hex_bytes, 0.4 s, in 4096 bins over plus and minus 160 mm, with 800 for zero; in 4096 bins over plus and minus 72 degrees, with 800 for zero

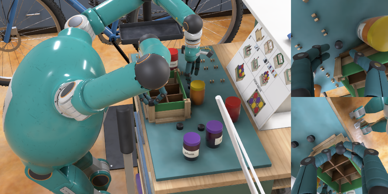R -11 941 1185, 1 100 0, -92 1 38, 15, tips 0 -15 144, 12 17 146, -12 16 146. L 150 977 1382, 0 100 0, -38 0 -93, 45, tips 0 32 146, 12 -30 146, -12 -30 147. Base. Camera 1935, -2 62 79, 100 4 0

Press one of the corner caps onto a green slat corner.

801808860800800800FFF800800800800800800800800800800800800800800800A33800800800800800800800800800800800800
